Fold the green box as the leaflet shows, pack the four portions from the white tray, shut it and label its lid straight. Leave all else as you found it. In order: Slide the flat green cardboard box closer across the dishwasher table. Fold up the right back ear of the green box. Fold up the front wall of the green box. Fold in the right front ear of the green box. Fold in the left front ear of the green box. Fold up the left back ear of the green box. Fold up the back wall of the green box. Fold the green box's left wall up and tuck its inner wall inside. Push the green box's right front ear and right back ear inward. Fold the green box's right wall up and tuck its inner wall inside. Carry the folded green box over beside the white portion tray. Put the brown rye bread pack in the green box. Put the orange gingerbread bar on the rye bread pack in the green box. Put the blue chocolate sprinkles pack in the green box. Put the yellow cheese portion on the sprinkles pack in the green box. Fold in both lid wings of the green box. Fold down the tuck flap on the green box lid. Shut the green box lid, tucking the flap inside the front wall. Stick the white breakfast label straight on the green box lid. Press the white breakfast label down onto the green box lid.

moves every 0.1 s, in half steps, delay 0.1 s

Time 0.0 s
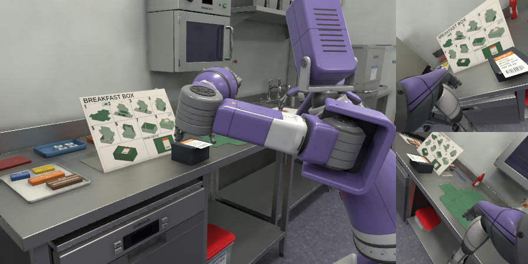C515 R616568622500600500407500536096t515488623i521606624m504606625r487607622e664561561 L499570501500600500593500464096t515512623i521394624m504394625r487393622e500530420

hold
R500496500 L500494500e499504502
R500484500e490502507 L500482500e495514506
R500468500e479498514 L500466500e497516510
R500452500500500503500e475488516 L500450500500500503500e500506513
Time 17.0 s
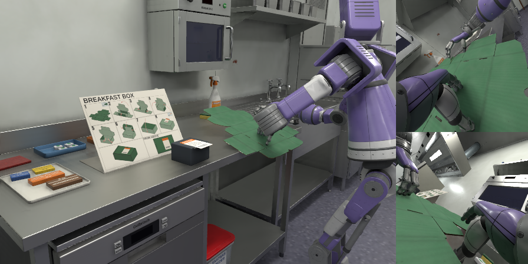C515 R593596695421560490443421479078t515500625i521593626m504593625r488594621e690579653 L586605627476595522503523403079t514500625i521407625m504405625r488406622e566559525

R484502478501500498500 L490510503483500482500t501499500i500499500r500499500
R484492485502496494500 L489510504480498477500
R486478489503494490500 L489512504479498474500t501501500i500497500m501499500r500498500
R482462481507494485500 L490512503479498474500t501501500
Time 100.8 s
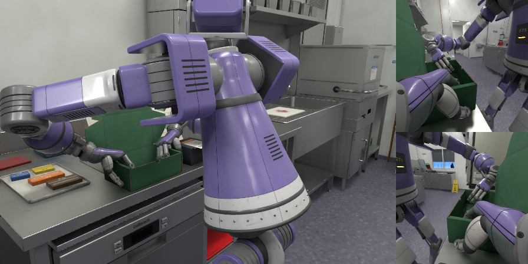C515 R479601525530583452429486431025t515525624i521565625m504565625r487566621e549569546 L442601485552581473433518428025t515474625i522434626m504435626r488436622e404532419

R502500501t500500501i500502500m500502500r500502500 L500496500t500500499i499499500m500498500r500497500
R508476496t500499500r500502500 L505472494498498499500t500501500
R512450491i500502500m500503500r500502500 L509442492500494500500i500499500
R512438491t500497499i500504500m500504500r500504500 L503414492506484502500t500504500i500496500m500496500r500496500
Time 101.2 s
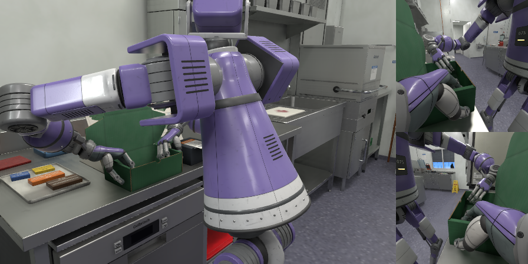C515 R480598525530583452429486431026t515526625i521567625m504567625r487568621e550569546 L443597484552581473434518427026t515474624i521433626m504433626r488433622e404531418

R510438493t500498499i500502500m500502500r500502500 L495400494511474506500t500502500i500498500m500498500r500498500
R508442496502500501500t500495500i500505500m500505500r500505500 L488392496513468510500t500505500i500495500m500495500r500494500
R506448502506502505500t500497500i500502500m500502500r500502500 L487394497513468510500t500502500i500499500m500499500r500498500
R510458513515506514500t500494500i500506500m500506500r500506500 L483396499511468509500t500506500i500494500m500494500r500494500
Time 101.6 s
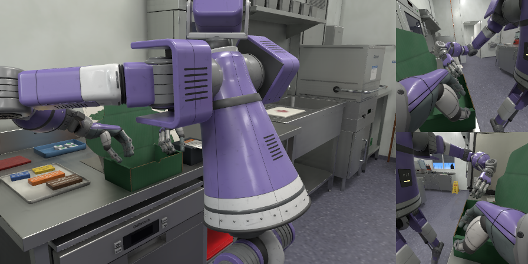C515 R482586524529583453429486431034t515523624i521571625m504571625r487572621e552566548 L442577484551585489447520417033t515477624i521429626m504429626r488428622e404520404

R517464523523508520500t500497500i500502500m500502500r500502500 L478400499511466509500t500501500i500499500m500499500r500499500e522458431
R521472529527510523500t500494500i500506500m500506500r500506500 L473406499512466507500t500506500i500494500m500494500r500494500e525464434
R521474531528510526500t500498500i500502500m500502500r500502500 L464410500514466508500t500501500i500499500m500499500r500499500
R523478533528510526500t500494500i500506500m500506500r500506500 L453426502513466510500t500507500i500493500m500493500r500494500
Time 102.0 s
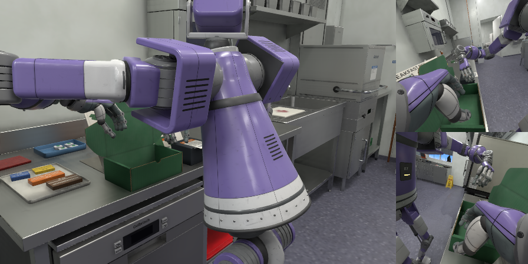C515 R484579529514593466427487433044t515518624i521576625m504576625r487577622e560561551 L437557485546588508467526409042t515481624i521425626m504425626r488424622e408512389

R523478535529510525500t500498500i500502500m500502500r500502500 L446444504513466510500t500501500i500499500m500499500r500499500
R525480537529510525500t500494500i499506500m500506500r500506500 L438468505511468509500t500506500i500494500m500494500r500494500
R525484537529510525500 L431490505511470509500t500501500i500499500m500499500r500499500
R526486538529510525500 L421518508511468509500t500507500i500494500m500494500r500494500
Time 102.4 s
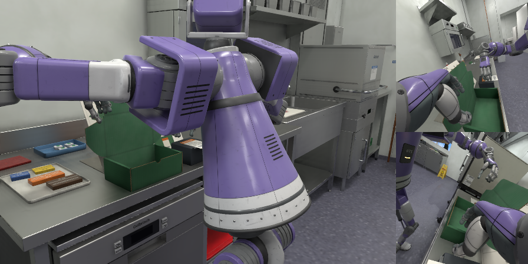C515 R489575537495599486424487436053t515513624i521581625m504581625r487582622e574555550 L425547486536590526487532406051t515486625i521420626m504420626r488419622e413510379

R525486537529510525500i500501500 L417538507513466510500t500502500i500499500m500499500r500499500
R523488535529510525500 L417554507513466510500t500507500i500494500m500494500r500494500
R523488535527510523500 L417564507513464510500t500506500i500494500m500494500r500494500
R515494524518506516500 L421568508511464511500
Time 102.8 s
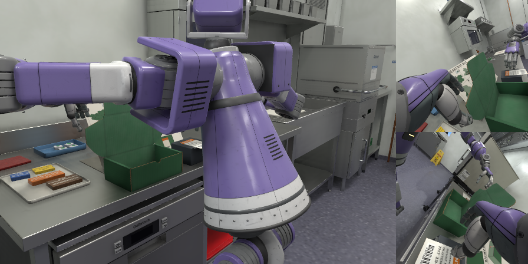C515 R493572545477597508422487439058t515511624i521583625m504583625r487584622e588549545 L407555489523588541508540409061t515491625i521416626m504416626r488415622e414513376

L424566507513464513500
L424566507513464513500
R500500500 L428560505513466510500
L455538503508478506500
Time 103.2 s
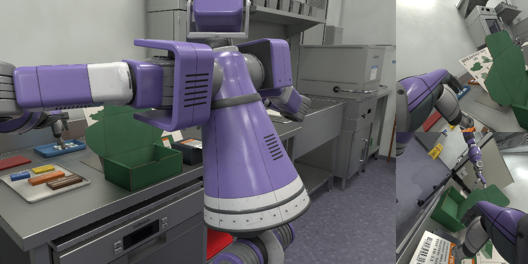C515 R494571547472595514422486440058t515511624i521583625m504583625r487584622e592550541 L391568491504585552526549417069t515495625i521412626m504411626r488411622e414516377

L482516501505490504500
hold
hold
hold
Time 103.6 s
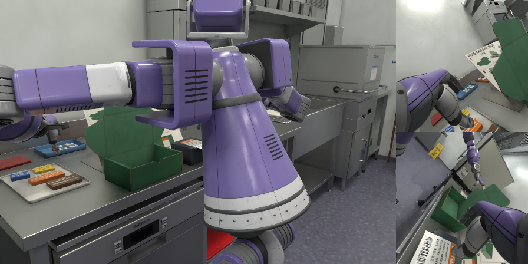C515 R494571547473595514422486440058t515511624i521583625m504583625r487584622e592550541 L387571491498584555531553421069t515495625i521412626m504411626r488411622e413518379

hold
hold
R502498501 L503498500
hold
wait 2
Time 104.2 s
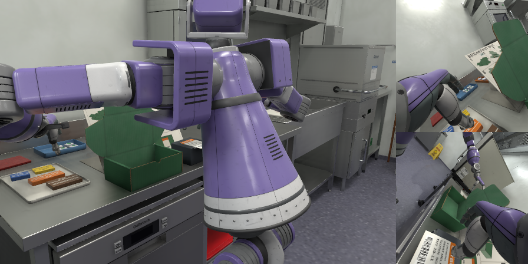C515 R495571548473595514422486440058t515511624i521583625m504583625r487584622e592550541 L387571491499584555531553421069t515495625i521412626m504411626r488411622e413518379

hold
L500500503
L501492508503498502500
L500478520510496503500
L500466530518492506500e494506511
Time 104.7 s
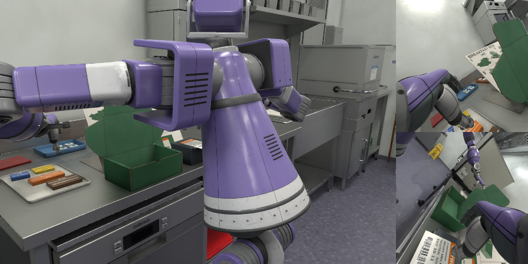C515 R494571547473595514422486440058t515511624i521583625m504583625r487584622e592550541 L387569492497583556531554422069t515495625i521412626m504411626r488411622e413517379

L501456538522486507500e494514511
L496448542526480509500e493516512
L491448538524472508500e491518518
L484458531518464506500e490522523
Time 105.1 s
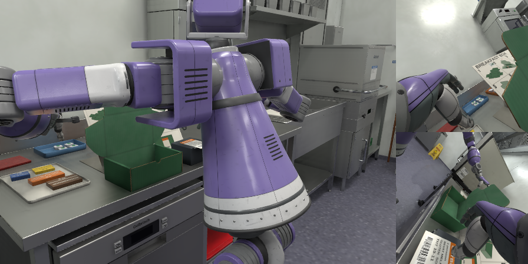C515 R495571547473595514422486440058t515511624i521583625m504583625r487584622e592550541 L386560500486572568536568436069t515495625i521412626m504411626r488411622e411519381

L479478517507458500500e490526523
L469502504494456498500e491530526
L461536495478458493500e491536531
L461558488465464486500e492538534
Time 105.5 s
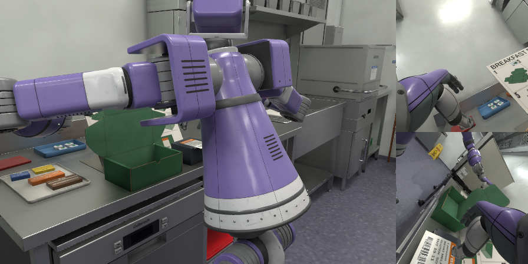C515 R495571547473595514422486440058t515511624i521583625m504583625r487584622e592550541 L380557503467571562553568449069t515495625i521412626m504411626r488411622e409524386

L475574483459472481500e494540534
L493584480454480475500e497544530
L511580476453488472500e501542528
L528584473454498468500e503542525
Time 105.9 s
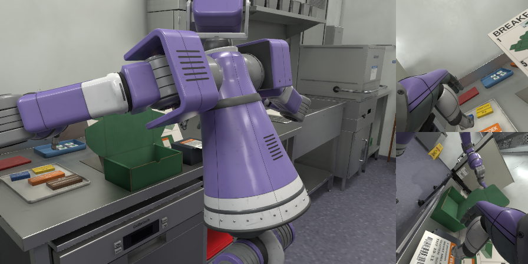C515 R494571548473595514422486440058t515511624i521583625m504583625r487584622e592550541 L376573498470590532571543444069t515495625i521412626m504411626r488411622e408532393

L538574476460504467500e505538519
L540558480467508470500e505532516
L538544484475510473500e505528514
L529532489483508479500e504522511
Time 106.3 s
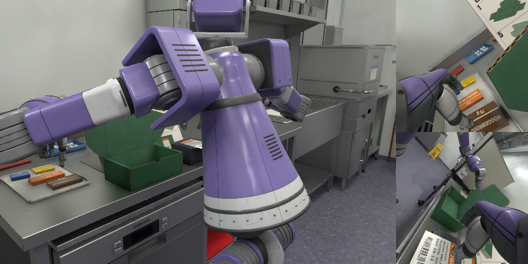C515 R494571548473595514422486440058t515511624i521583625m504583625r487584622e592550541 L384587493491599507575511434069t515495625i521412626m504411626r488411622e409540397

L518520493488506486500e502514507
hold
L503504500
L500500500
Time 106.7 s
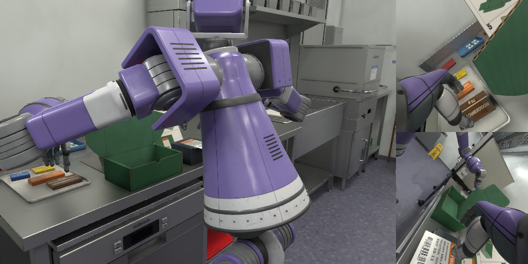C515 R494571548473595514422486440058t515511624i521583625m504583625r487584622e592550541 L388591491500600500573500431069t515495625i521412626m504411626r488411622e410543398

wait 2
L502516501
L506536505
L508550509
L507550508
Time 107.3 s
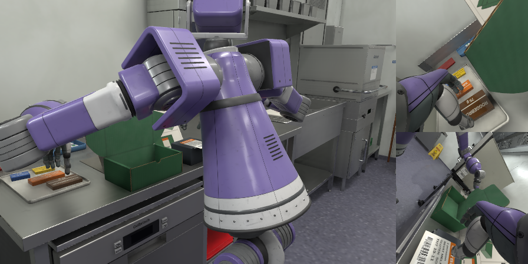C515 R495571548473595514422486440058t515511624i521583625m504583625r487584622e592550541 L388594491500600500573500431069t515495625i521412626m504411626r488411622e410544399

L504544505
L502538501
L502524501
hold
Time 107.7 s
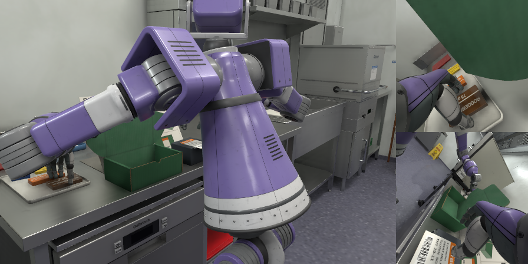C515 R494571548473595514422486440058t515511624i521583625m504583625r487584622e592550541 L389603493500600500573500431069t515495625i521412626m504411626r488411622e412549400

hold
Lt500499500i500499500m501501500
Lt500494500i500505500m501507500r500506500
Lt500489500i500510500m500512500r500511500
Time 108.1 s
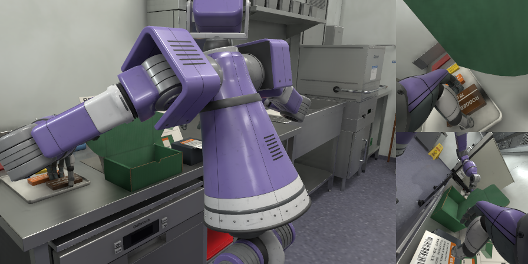C515 R495571547473595514422486440058t515511624i521583625m504583625r487584622e592550541 L389604493499600500573501431066t515494625i521412626m504413626r488412622e412549400

Lt500489500m500512500r500511500
Lt500491500i500509500m500505500r500505500
Lt500501500i500500499r500505500
Lt500497499i500501499m500502499r500501500
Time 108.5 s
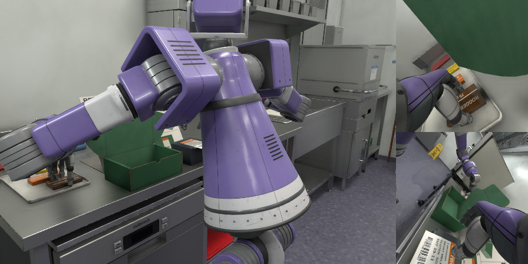C515 R495571548473595514422486440058t515511624i521583625m504583625r487584622e592550541 L389604493499600500573501431053t515488625i521421626m504420626r488421622e412549400

Lt501492499i500503499m500503499r500501499
Lt501488499i500506500m500503499r500501499
L501490498
L502474497500502500500t500488499i500507500m500505500r500501500
L519458479500512500500t500488499m500506499
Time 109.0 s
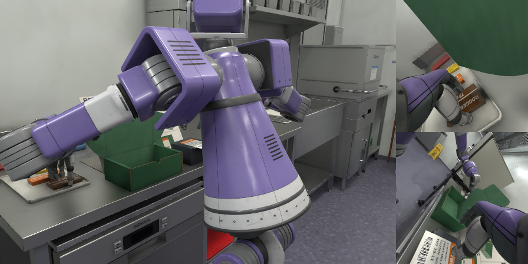C515 R495571547473595514422486440058t515511624i521583625m504583625r487584622e592550541 L390604493500600500573500431051t515487624i521421625m504421625r488422621e412549400

L545452451500528500500i500507499
L565450439500538500500m500505499
L574452443501540498500
L580454461500540497500
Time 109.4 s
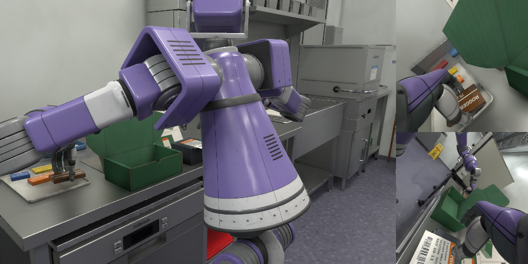C515 R494571548472595514422486440058t515511624i521583625m504583625r487584622e592550541 L397595485499600500560501420049t515486624i521422625m504422625r488422621e413542389

L584454476498542499500
L587458498498542499500
L589464518500542500500e491490511
L588472537501542498500
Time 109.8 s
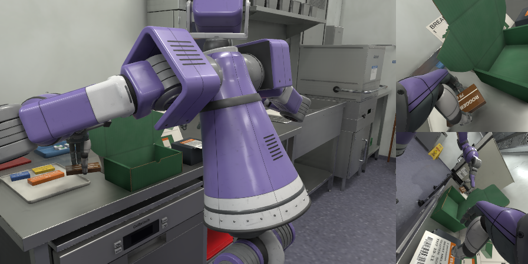C515 R495571547473595514422486440058t515511624i521583625m504583625r487584622e592550541 L416585479499600500532500405049t515487624i521422625m504423625r488422621e413535382

L586476553500542497500
L583484566498542499500
L578488575500540500500
R500500500 L576492581501540498500
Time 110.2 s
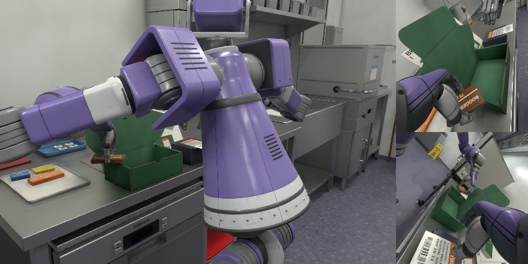C515 R494571547473595514421486440058t515511624i521583625m504583625r487584622e592550541 L432581489500600500506500400049t515487624i521422625m504423625r488422621e410539393

L574494587501540498500
L572496590500540500500
L568498592500540500500e500512621
L565500590500540500500e508504617
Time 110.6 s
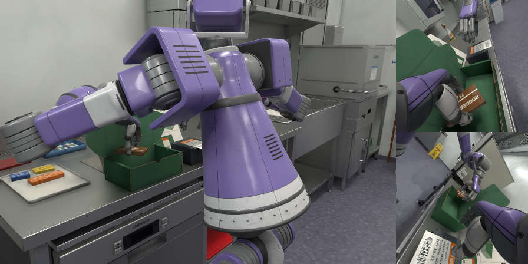C515 R494571547473595514422486440058t515511624i521583625m504583625r487584622e592550541 L447580506500600500478500402049t515487624i521422625m504423625r488422621e409545416

L557500584501536498500t499488498r500501500
L539498560503524500500
L518502526
L502500504
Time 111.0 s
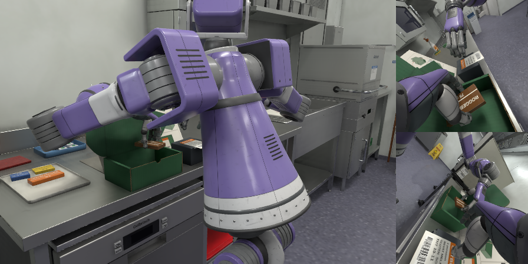C515 R495571548473595514422486440058t515511624i521583625m504583625r487584622e592550541 L459580522500600500455500411049t514486624i521422625m504422625r488422621e412546437

L498500499500500500500
hold
hold
L500536500
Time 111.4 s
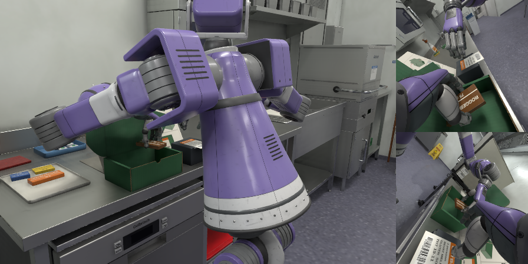C515 R494571547473595514422486440058t515511624i521583625m504583625r487584622e592550541 L459580523500600500454500411049t514486624i521423625m504422625r488422621e412546438

L500574503
L502596501
L502588501
L500576500
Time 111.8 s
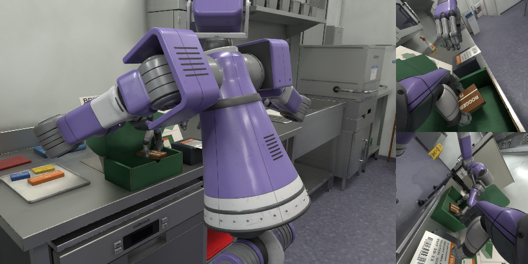C515 R494571547473595514422486440058t515511624i521583625m504583625r487584622e592550541 L459592523500600500454500411049t514486624i521423625m504422625r488422621e414552436

L498558499t501491500i500505500m500503500
L500530500t500497500i500502500m500501500
L500510500t500501500i500499500m500499500r500499500
Lt500501500i500499500m500499500r500498500
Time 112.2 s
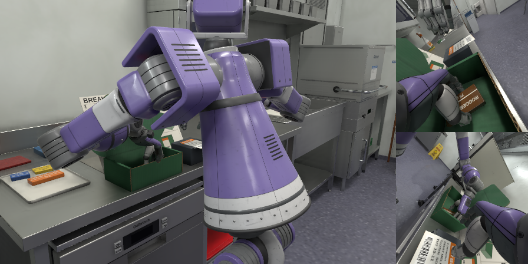C515 R494571547473595514422486440058t515511624i521583625m504583625r487584622e592550541 L459605523500600500454500411050t514487624i521422626m504422626r488422622e417557434

Lt500501500i500498500m500498500r500497500
Lt500502500i500497500m500497500r500497500
Lt500505500i500494500m500493500r500494500
Lt500506500i500493500m500493500r500493500
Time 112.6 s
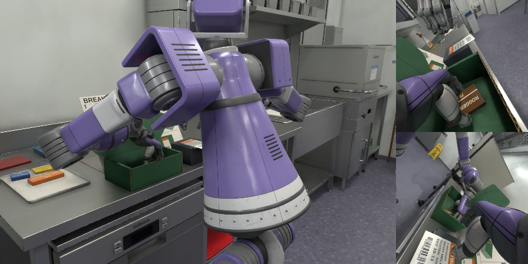C515 R494571547473595514422486440058t515511624i521583625m504583625r487584622e592550541 L459605523500600500454500411056t514490624i521419626m504419626r487419622e417557434

Lt501503500r500495500
hold
L500494500
L500470500
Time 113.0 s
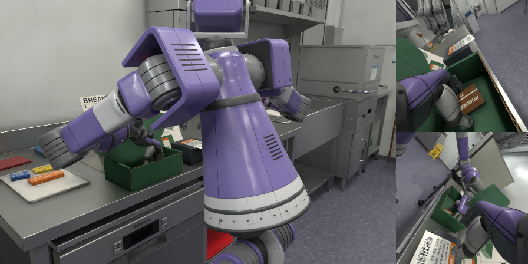C515 R494571547473595514422486440058t515511624i521583625m504583625r487584622e592550541 L459605523500600500454500411066t515494624i521413626m504413626r487413622e417557434

L500444500
L498432499
L495434494500496500500t500497500i500502500m500503500r500502500e480466503
L479434471500486500500t500496500i500501500m500501500
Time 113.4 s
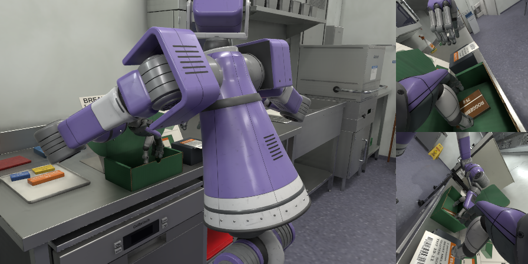C515 R494571547473595514422486440058t515511624i521583625m504583625r487584622e592550541 L459592523500600500455500410065t515493624i521413626m504413626r487413622e414552435

L463434446500474500500t500491500i499504500m500502499r500505500
L451432432500468500500t500496500i500504500m500504500
L449432431498468499500i500504500
L447434434498470499500t500497500m500502500
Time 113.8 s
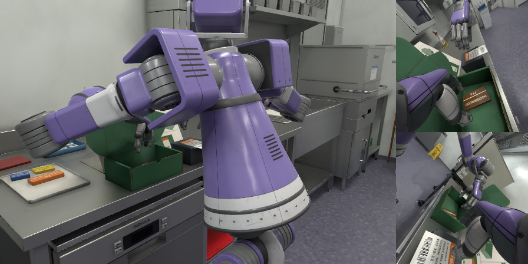C515 R494571547472595514422486440058t515511624i521583625m504583625r487584622e592550541 L450578511500600500474500403055t515487624i521418626m504418625r487418622e408545423

L444434435498470499500t499500500i500502500m500501500
L439434435500470500500t500501500i500501500m500501500
L435436437500470500500t500501500
L429440441500470500500t500501500
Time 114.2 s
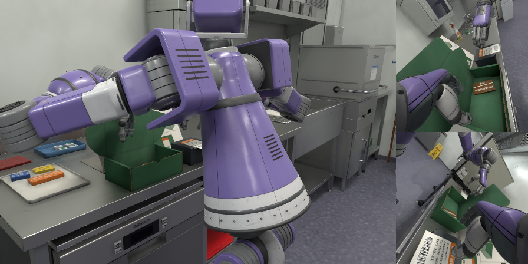C515 R494571547472595514422486440058t515511624i521583625m504583625r487584622e592550541 L439566499500600501493501400053t515487624i521419626m504419625r487418622e406538411

L423446446497470500500
L417458454497470500500e507458438
L412470463500470500500
L408488475500470500500
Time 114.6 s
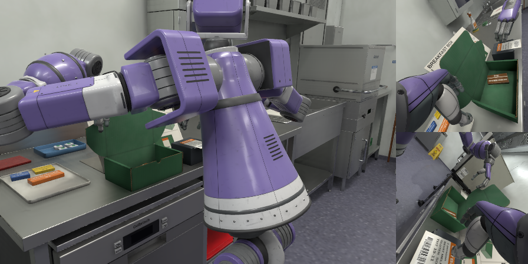C515 R494571547472595514422486440058t515511624i521583625m504583625r487584622e592550541 L423556488500600500515500401053t515487624i521419626m504419625r487418622e407530396

L409506488500470500500
L406528501499470502500
L404546510499468502500
L411560518500470500500
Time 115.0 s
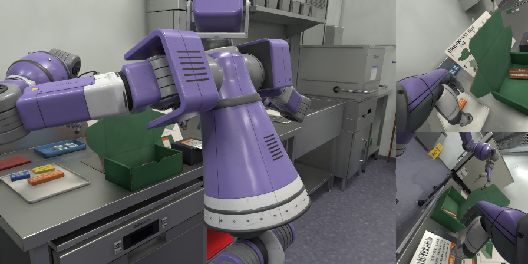C515 R494571547473595514422486440058t515511624i521583625m504583625r487584622e592550541 L404558487500600500535500406053t515487624i521419626m504419625r487418622e408528391

L415568526500470500500
L423574529499470502500
L426578534500470503500
L433580535500472503500
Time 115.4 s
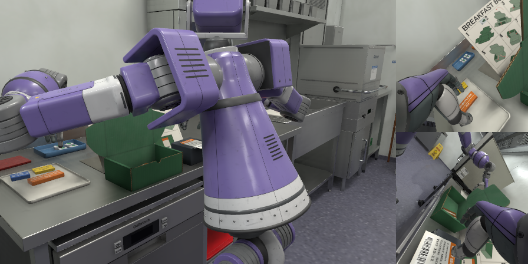C515 R494571547473595514422486440058t515511624i521583625m504583625r487584622e592550541 L386572492501600499555499416053t515487624i521419626m504419625r487418622e408534396

L436582534502472501500e500532550
L442578533502472501500
L451566528500476503500
L474542518499486502500
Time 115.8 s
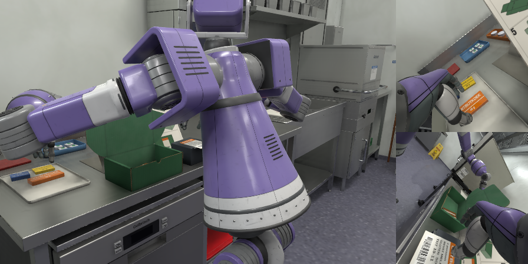C515 R494571547473595514422486440058t515511624i521583625m504583625r487584622e592550541 L373588498501600500570500429053t515487624i521419626m504419625r487418622e408540406

L491516508
hold
hold
hold
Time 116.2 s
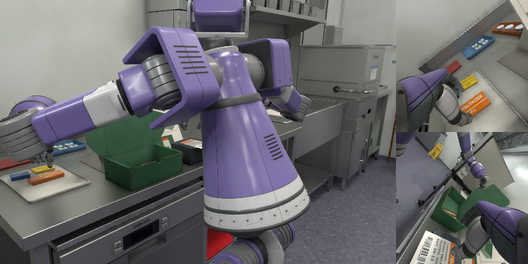C515 R495571547473595514422486440058t515511624i521583625m504583625r487584622e592550541 L371591500500600500573500432053t515487624i521419626m504419625r487418622e408543410

hold
L498520503500496500500
L498542503500492500500
L498552503500492500500
L496546502502494501500
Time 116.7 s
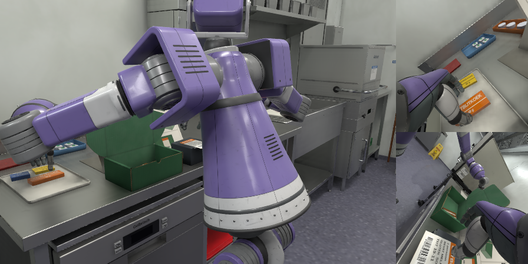C515 R495571547473595514422486440058t515511624i521583625m504583625r487584622e592550541 L371596500500600500575499434053t515487624i521419626m504419625r487418622e409545411

L499540502
L500532500500498500500
L500518500
hold
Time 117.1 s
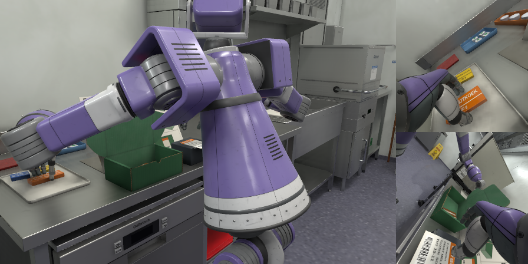C515 R494571547473595514422486440058t515511624i521583625m504583625r487584622e592550541 L371604501500600500577500436053t515487624i521419626m504419625r487418622e410549412

hold
Lt500497500i500503500m500503500r500503500
Lt500492500i500508500m500509500r500508500
Lt500488500i500512500m500512500r500512500
L501502498t500492500i500508500m500507500r500508500
